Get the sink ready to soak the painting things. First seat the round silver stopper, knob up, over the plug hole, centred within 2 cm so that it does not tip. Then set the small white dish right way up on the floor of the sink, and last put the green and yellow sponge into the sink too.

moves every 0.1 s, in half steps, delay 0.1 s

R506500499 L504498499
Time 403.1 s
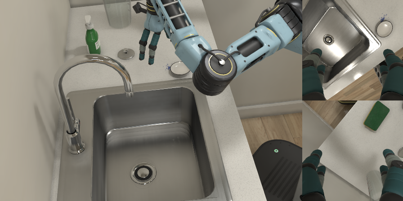C545 R514700615500600500436500423112t519434631i519566631m481566631r481434631e589661611 L490698506500600500563500577112t519566631i519434631m481434631r481566631e526675447

L501502504501500502500
L489512518502500507500
L468532546509502515500
L448554580515502522500e468576548
L432572611523500532500e464600570
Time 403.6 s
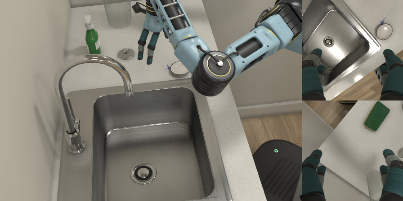C545 R514700615500600500436500423112t519434631i519566631m481566631r481434631e589661611 L488700509497600502564500577112t519566631i519434631m481434631r481566631e524677449

L428580637530498538500e471620586
L435578649533496543500e483624597
L447568650533494541500e499624598
L461556635532494539500e512612594
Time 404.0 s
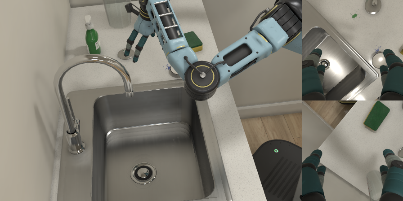C545 R514700615500600500436500423112t519434631i519566631m481566631r481434631e589661611 L474713530478596516563501578112t519566631i519434631m481434631r481566631e519696462

R506498499 L475542609527492531500e522594579
R506498499 L487528577521494524500e523568557
L495512544513496515500e517540533
hold
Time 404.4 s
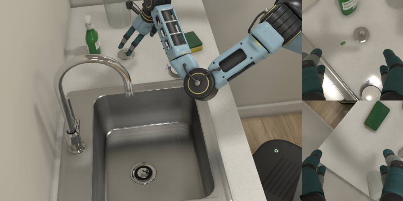C545 R514700615500600500436500423112t519434631i519566631m481566631r481434631e589661611 L468721551461587529560500580112t519566631i519434631m481434631r481566631e521712476

hold
hold
hold
hold
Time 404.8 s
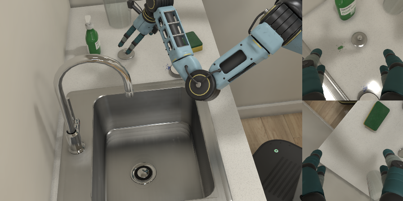C545 R514700615500600500436500423112t519434631i519566631m481566631r481434631e589661611 L467722553457585531559500581112t519566631i519434631m481434631r481566631e522714478

hold
L506498501
hold
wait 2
L491506512503500503500t500494500i500506500m500506500r500494500
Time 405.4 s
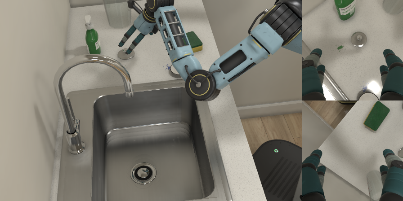C545 R514700615500600500436500423112t519434631i519566631m481566631r481434631e589661611 L468722553457585531559500581112t519566631i519434631m481434631r481566631e522714478

L477518525505500503500t500488500i500512500m500512500r500488500
L460532546507496506500t500488500i500512500m500512500r500488500
L448540561504492507500t500489500i500511500m500511500r500489500
L443538575503488505500t500489500i500511500m500511500r500489500
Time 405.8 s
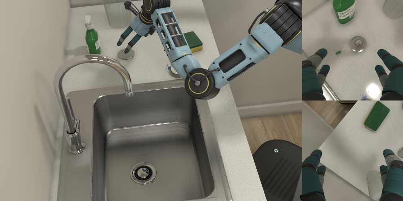C545 R514700615500600500436500423112t519434631i519566631m481566631r481434631e589661611 L463725558456583533558499581092t519554631i519445631m481445631r481555631e522715480

L445534581500486502500t500489500i500511500m500511500r500489500
L457528574497486497500t500489500i500511500m500511500r500489500e480474584
L469526560495488495500t500489500i500511500m500511500r500489500e480466567
L483528537495492495500t500496500i500510500m500510500r500490500e484470539
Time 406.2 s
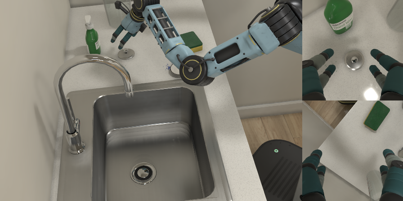C545 R514700615500600500436500423112t519434631i519566631m481566631r481434631e589661611 L453732571454584528552500586066t519540631i519458631m481458631r481542631e519713494

L491532520t500496500i500504500m500504500r500496500e493486521
L498526508t500499500
L501512502500498500500t500493499i500508499m500508499r500492499
L504502501t500499500i500501500m500501500r500499500
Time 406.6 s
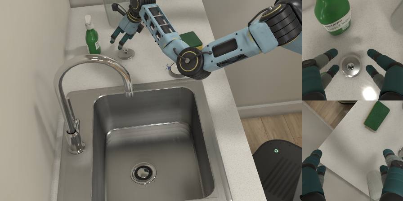C545 R514700615500600500436500423112t519434631i519566631m481566631r481434631e589661611 L451737574455586525549500587055t519535631i519464631m481464631r481536631e517710499

Li500501500m500501500r500499500
Lt500502500
L502502499t500495500i500505500m500505500r500495500
L501518496
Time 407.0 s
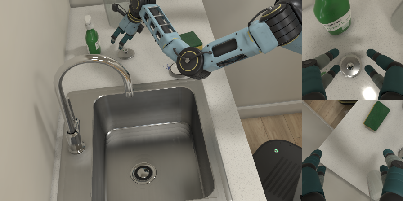C545 R514700615500600500436500423112t519434631i519566631m481566631r481434631e589661611 L451737575455586525549500587051t519534631i519467631m481467631r481533631e517710499

L498534493t500495500i500505500m500505500r500495500
L499542494t500495500i500506500m500506500r500494500
L501538496t500496499i500507499m500507499r500493499
L502526499t500487496i500519494m500519494r500481494
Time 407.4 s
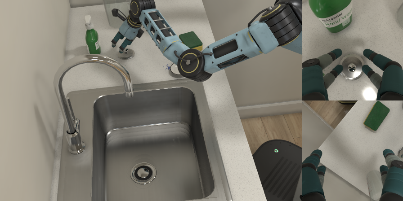C545 R514700615500600500436500423112t519434631i519566631m481566631r481434631e589661611 L450743574455586525549500587037t519527631i519473631m481473631r481527631e518711498

Lt500495499i500507498m500507498r500493498
Lt500502501i500496501m500496501r500504501
Lm500491503r500509503
hold
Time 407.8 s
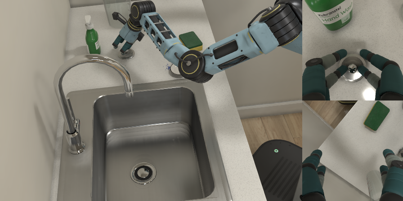C545 R514700615500600500436500423112t519434631i519566631m481566631r481434631e589661611 L450746574455586525549500587026t519522630i519480630m481479630r481521630e518712498

Lt500496501i500503501m500503501r500497501
Lr500495500
Lt500495500i500505500m500506500r500494500
Lt500494500i500505500m500506500r500494500
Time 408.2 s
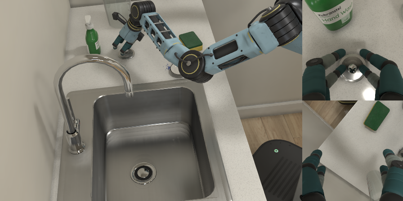C545 R514700615500600500436500423112t519434631i519566631m481566631r481434631e589661611 L450746574455586525549500587024t519520632i519480631m481479632r481521631e518712498

Lt500494500i500505500m500506500r500494500
Lt500494500i500505500m500506500r500494500
Lt500494500i500505500m500501500r500499500
Lt500494500i500505500m500501499
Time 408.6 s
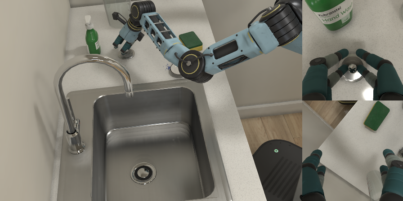C545 R514700615500600500436500423112t519434631i519566631m481566631r481434631e589661611 L450746573455586525549500587011t519513631i519485631m481483632r481516632e518712498

Lt500494500i500505500
Lt500494500i500505500r500499499
Li500505500
Li500505500
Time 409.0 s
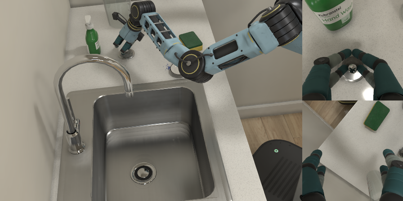C545 R514700615500600500436500423112t519434631i519566631m481566631r481434631e589661611 L450746574455586525549500587000t519506632i519491631m481483632r481517632e518712498

L504496499t500497498i500504498m500506498r500494498
L505484497t500496498i500505497m500507498r500493498
L505472489t500496498r500493498
L509456473501498496500
L513450454501498494500i500504498
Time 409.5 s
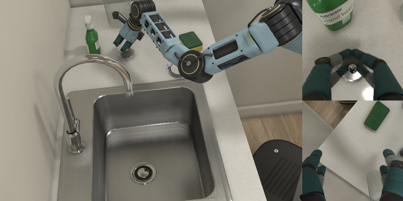C545 R514700615500600500436500423112t519434631i519566631m481566631r481434631e589661611 L451744573455586525549500587000t519505631i519492631m481484631r481516631e518712497

L519452439502496490500
L519458429503496488500
L519468429501496488500
L517476438500496490500t500498498e504498458
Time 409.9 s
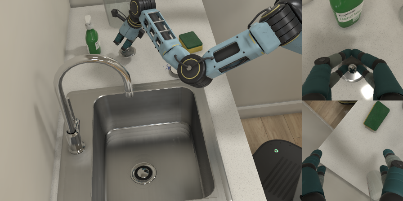C545 R514700615500600500436500423112t519434631i519566631m481566631r481434631e589661611 L453736564458587525547497588000t519504631i519492631m481484631r481516631e517710489

L512486460i500504498
Lt500498499
hold
hold
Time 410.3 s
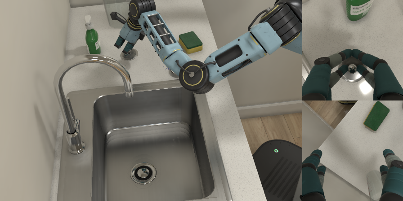C545 R514700615500600500436500423112t519434631i519566631m481566631r481434631e589661611 L455733556461589525545494589000t519505630i519492630m481484631r481516631e518710483

hold
L510492478500498498500
L514488452501498494500
L520484418502496490500
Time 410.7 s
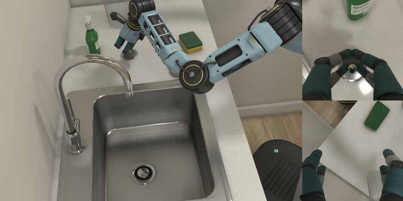C545 R514700615500600500436500423112t519434631i519566631m481566631r481434631e589661611 L455733555462589525545494589000t519505631i519492630m481484631r481516631e518710482

L523484397503496488500
L524488378503496486500e528480402
L525494374501496488500i500503499e535476399
L522500378500498490500e539472407
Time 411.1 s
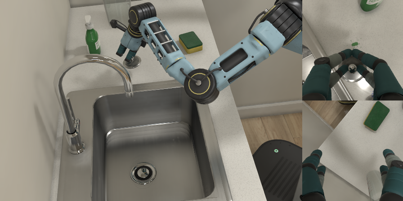C545 R514700615500600500436500423112t519434631i519566631m481566631r481434631e589661611 L458731539466591526542490590000t519505631i519492630m481484631r481516631e521707468

L520508385498500491500e543474416
L516516391e550488430
L513526394497500497500e555508445
L512538392496498501500e564528456
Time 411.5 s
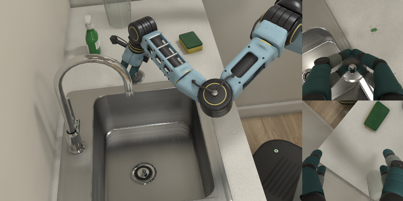C545 R514700615500600500436500423112t519434631i519566631m481566631r481434631e589661611 L462732519471592526541487590000t519505631i519492631m481484631r481516631e529704452

L511550387495496505500
L511562385494494507500
L511570385494490509500
L511576389494486509500
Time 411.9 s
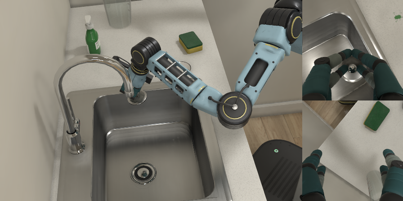C545 R514700615500600500436500423112t519434631i519566631m481566631r481434631e589661611 L463740501469592525540489591000t519505631i519492631m481484631r481516631e542710445

L511582396495482511500
L510586400495480513500t500498499
L511592404495478513500
L510596408495478513500e566532506
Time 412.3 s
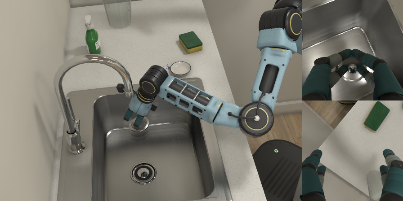C545 R514700615500600500436500423112t519434631i519566631m481566631r481434631e589661611 L464754482461590520533493594000t519505631i519492631m481484631r481516631e556717443

L511602414495478513500e559532512
L510604426495478511500e547532518
L511602437495482511500e536528519
L509594455496486507500
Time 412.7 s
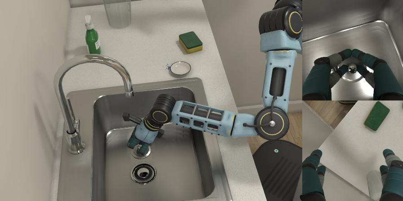C545 R514700615500600500436500423112t519434631i519566631m481566631r481434631e589661610 L465771467453587512521497598000t519505631i519492631m481484631r481516631e566722444

L508582467497490505500
L506564483
L504546491499496504500
L505526497500498502500
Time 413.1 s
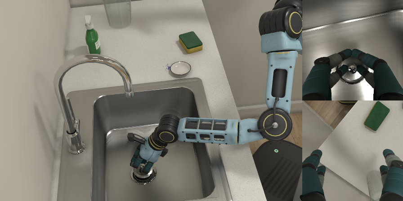C545 R514700615500600500436500423112t519434631i519566631m481566631r481434631e589661610 L466786461449586508514500599000t519505631i519492631m481484631r481516631e569725447

hold
hold
hold
hold
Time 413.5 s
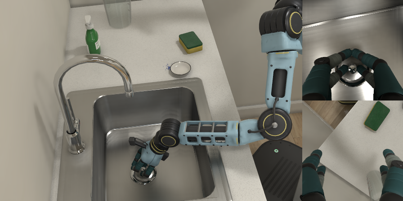C545 R514700615500600500436500423112t519434631i519566631m481566631r481434631e589661610 L466789461448585507514500599000t519505631i519492631m481484631r481516631e569726448

Lt500500499i500501498m500505498r500495498
Lt500508500i500494500m500500499r500500499
Lt500517501i500486501m500494500r500506500
Lt500518501i500484501m500493500r500508500
Lm500493500r500507500
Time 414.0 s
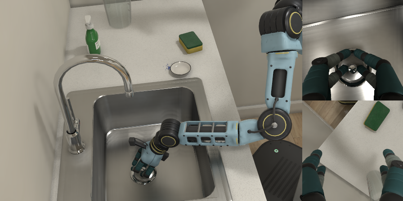C545 R514700615500600500436500423112t519434631i519566631m481566631r481434631e589661610 L466789460449586507514500599010t519513631i519486631m481482631r481518631e569726448

Li500494500r500506500
Li500498500m500498500r500503500
Lt500499500i500501500r500501500
Lt500499500i500501500r500499500
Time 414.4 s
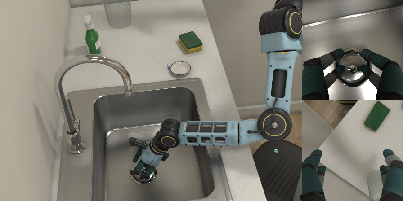C545 R514700615500600500436500423112t519434631i519566631m481566631r481434631e589661610 L466789460449586507514500599032t519524631i519476631m481476631r481525631e569726448

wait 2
L508476500500502500500t500512500i500488500m500488500r500511500
L517452504500506500500t500524500i500476500m500477500r500524500
L532422512502514500500t500530500i500470500m500470500r500530500e529478474
L544404523504524499500e537470468
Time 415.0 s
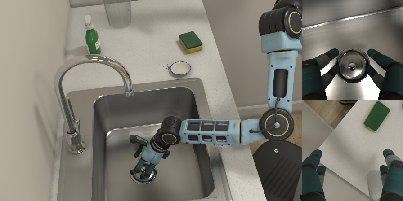C545 R514700615500600500436500423112t519434631i519566631m481566631r481434631e589661610 L468784461449586508515500599064t519541632i519461632m481461632r481539632e571725447

L552396533504534499500t500510499
L556400542505542497500
L556406551506546493500
L554410558504546491500
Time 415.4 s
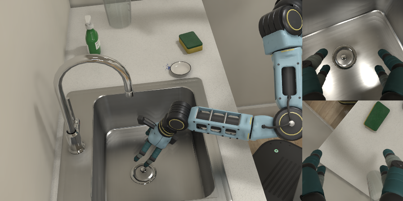C545 R514700615500600500436500423112t519434631i519566631m481566631r481434631e589661610 L476768467452585520534498594095t519556631i519445631m481444631r481555631e577719441

L550412566501546488500
L548412573497544485500
L548412584492542482500
L543414593487538478500
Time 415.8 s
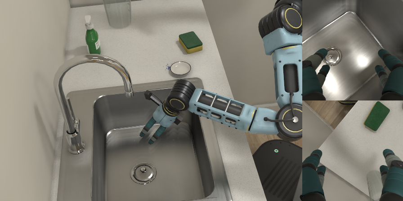C545 R514700615500600500436500423112t519434631i519566631m481566631r481434631e589661610 L485753478464588530557495582096t519556631i519444631m481444631r481556631e577713436

L541422603483532477500
L538430612481528477500
L537442618479526478500
L539454621478524482500
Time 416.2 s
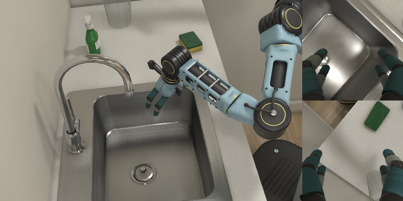C545 R514700615500600500436500423112t519434631i519566631m481566631r481434631e589661610 L491740496482595526571494571096t519556631i519444631m481444631r481556631e562705434

L537468618479520487500
L538478614482518489500
L536488606485516492500
L534496597487514495500
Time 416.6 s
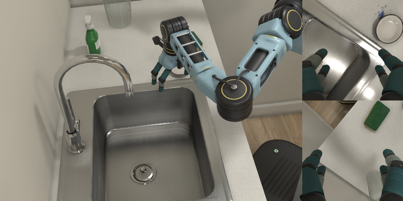C545 R514700615500600500436500423112t519434631i519566631m481566631r481434631e589661610 L497735516492599515578497562096t519556631i519444631m481444631r481556631e538690438

L533504592491512496500
L532510590491512496500
L530518588493510496500e440398609
L528526581494510499500e451430607
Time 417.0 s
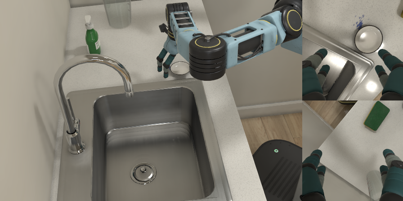C545 R514700615500600500436500423112t519434631i519566631m481566631r481434631e589661611 L502736532495600508583500556096t519556631i519444631m481444631r481556631e522667452

L523534565498508500500
L518536545500506500500
L513528524e488488542
hold
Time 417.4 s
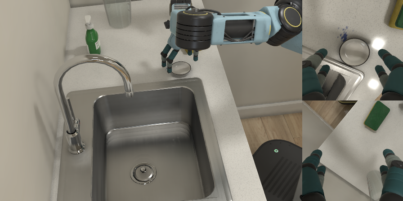C545 R514700615500600500436500423112t519434631i519566631m481566631r481434631e589661611 L505742542496600505585501553096t519556631i519444631m481444631r481556631e515657469

hold
hold
L502498500
L502502500t500495500i500504500m500505500r500495500
L502516500e497496514
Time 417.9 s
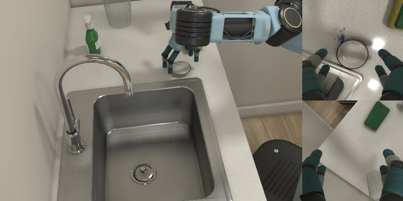C545 R514700615500600500436500423112t519434631i519566631m481566631r481434631e589661611 L506743543496600506585500553096t519556631i519444631m481444631r481556631e514656471

L502532500t500495500i500504500m500505500r500495500e494492523
L502538500t500496500i500504500m500505500r500496500e493492529
L502534499i500504501m500505501r500495501
L502522499t500491501i500513501m500513501r500487501
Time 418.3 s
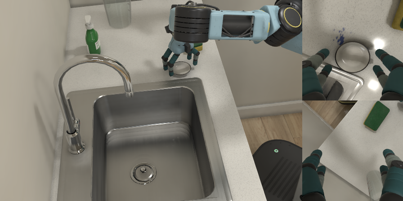C545 R514700615500600500436500423112t519434631i519566631m481566631r481434631e589661610 L505748543497600505585500553085t519550631i519449631m481449631r481551631e513655474

L502510499500500500500t500497500i500503500m500504500r500496500
Lt500502500i500499499m500498499r500503499
Lm500494499
Lr500505499
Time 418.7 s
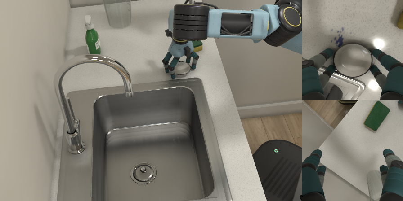C545 R514700615500600500436500423112t519434631i519566631m481566631r481434631e589661611 L505751543497600505585500553076t519546631i519454632m481456632r481545631e513655475

Lt500494500i500505500m500506500r500494500
Lt500489500i500512500m500512500r500487500
Lt500489500i500512500m500512500r500487500
Li500506500m500506500r500494500
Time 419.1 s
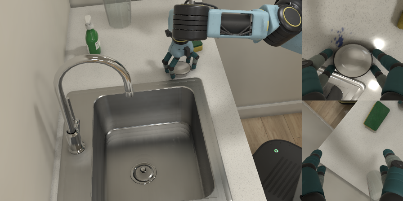C545 R514700615500600500436500423112t519434631i519566631m481566631r481434631e589661611 L505751543497600505585500553070t519543631i519457631m481457631r481543631e513655475

Lt500497500i500506500m500506500r500495500
Lt500491498i500516498m500516498r500485498
Lt500484498i500526496m500526496r500475496
hold
Lr500477496
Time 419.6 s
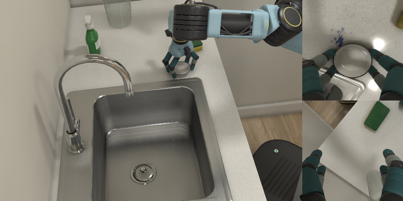C545 R514700615500600500436500423112t519434631i519566631m481566631r481434631e589661611 L505751543497600505585500553061t519539631i519461631m481462631r481538631e513655475

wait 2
L501482494
L499464487498500500500
L492444465498498500500
L484434440496494499500
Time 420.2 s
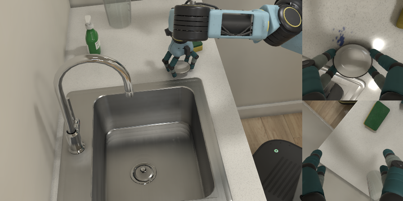C545 R514700615500600500436500423112t519434631i519566631m481566631r481434631e589661611 L505748542497600505585500553060t519538631i519462631m481463631r481537631e514655473

L476436414496490501500
L471448398496490501500
L473466399498490501500
L477482410500490502500
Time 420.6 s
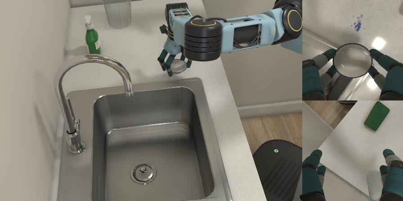C545 R514700615500600500436500423112t519434631i519566631m481566631r481434631e589661611 L501738529496600504583501556060t519538631i519462631m481463631r481537631e521660456

L480498421501488502500e561664437
L482512423503486505500e570658457
L480534415509482506500e591642467
L477554408512478509500e608624469
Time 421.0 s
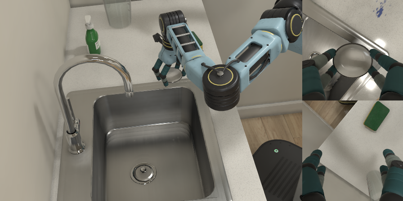C545 R514700615500600500436500423112t519434631i519566631m481566631r481434631e589661611 L497736515495600507579500561060t519538631i519462631m481463631r481537631e532688443

L480580406514470512500
L484602416514464512500
L489616436508460508500
L495622453503456505500
